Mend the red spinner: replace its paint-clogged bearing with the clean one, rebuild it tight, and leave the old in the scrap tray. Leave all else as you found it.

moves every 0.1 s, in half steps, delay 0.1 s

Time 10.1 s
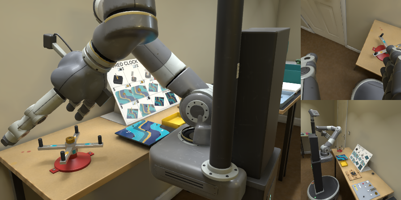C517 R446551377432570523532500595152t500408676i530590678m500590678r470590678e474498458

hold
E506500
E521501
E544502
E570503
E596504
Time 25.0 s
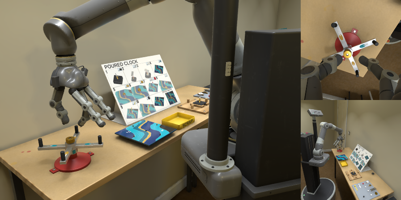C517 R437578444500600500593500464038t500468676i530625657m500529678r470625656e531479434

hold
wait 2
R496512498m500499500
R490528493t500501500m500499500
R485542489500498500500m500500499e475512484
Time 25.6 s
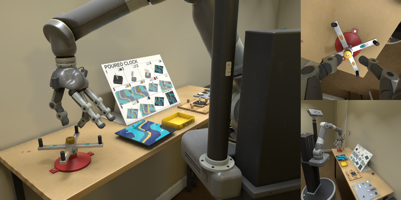C517 R436581443500600500593500464037t500468676i530625657m500529678r470625656e529480434

R483548485m500501500e471514478
R489542489m500501500e479512485
R494534496502498502500e487510491
R498526500e490506493
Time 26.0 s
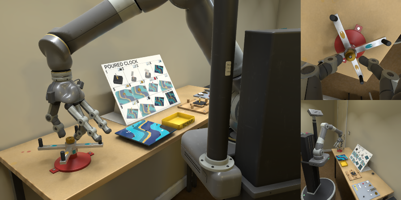C517 R433590441500600500594500465037t500469676i530625657m500529678r470625656e524483430

R500520500500500500500e492504495
R500510500e496502498
Re500502498
R502500500
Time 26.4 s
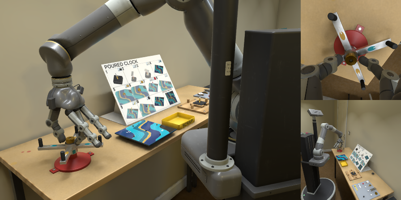C517 R433593441500600500594500465037t500469676i530625657m500529678r470625656e523484429

hold
R500500500t500503500m500496500
Rt500504500
Rt500504500m500496500
Rt500504500m500496500
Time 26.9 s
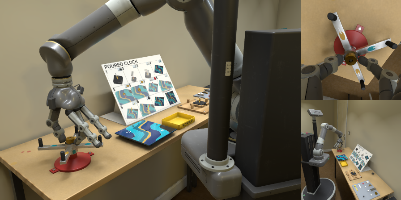C517 R433593441500600500594500465031t500471675i530625657m500526678r470625656e523484429

Rt500504500m500496500
Rt500504500m500495500
Rt500499500m500499500
Rt500511496i500496503m500481493r500496504
Rt500522491i500493506m500466484r500493506
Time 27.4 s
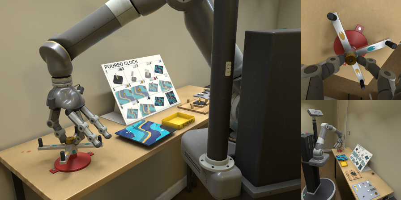C517 R433593441500600500594500465024t500475675i530623658m500522678r470625657e523484429

Rt500520493i500492506m500471487r500493506
Rt500521492i500492506m500470487r500493506
Ri500492506m500470486r500492506
Rt500521491i500493505m500468485
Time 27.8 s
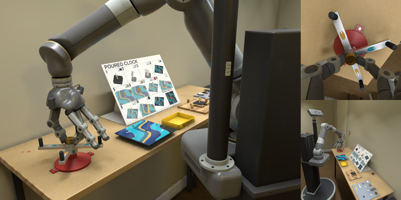C517 R433593441500600500594500465021t500476675i530615664m500520677r470617664e523484429

Rt500522491i500492505r500497502
Rt500523491i500492505m500467484r500496502
Rt500523490i500494504m500466483r500496503
Rt500524490i500495503m500465483r500495503
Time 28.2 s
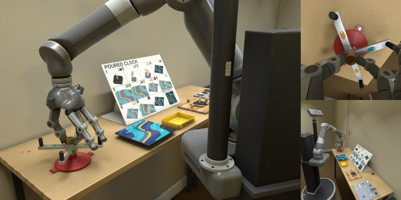C517 R433593441500600500594500465020t500477675i530605671m500520677r470609669e523484429

Rt500525489m500464481r500495503
Ri500497501m500463481r500497501
Rt500526488i500497501r500497502
Rt500527488m500463481r500496502
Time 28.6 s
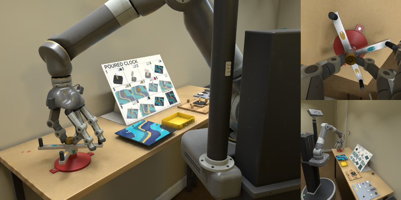C517 R433593441501600500594499465019t500477675i530602673m500518676r470605671e522484429

hold
Rt500528487i500497502m500462479
Rt500529486m500461478r500497501
Ri500507496m500460478r500509495
Ri500518488r500518488
